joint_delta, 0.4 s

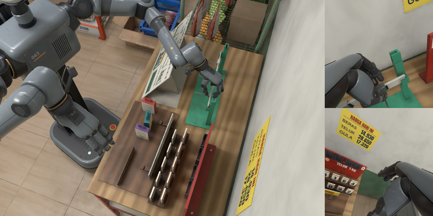R joints 86 65 -35 83 -107 101 -148, 587 -186 524, 0 0 -100, 100 0 0, 96, tips 17 -13 122, 29 106 123, 6 107 125, -18 107 121. L joints 41 63 -41 91 46 -54 65, 712 334 186, 16 -24 -96, -93 -37 -6, 20, tips 17 -28 123, 25 -66 125, 6 -65 125, -13 -40 66. Torso joints 683. Camera 971 -327 1323, -30 37 -88, 79 61 -2

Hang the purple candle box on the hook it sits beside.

R500500500501500500500500 L531528519507588488398511t500508500i501492500m500492500r500500500
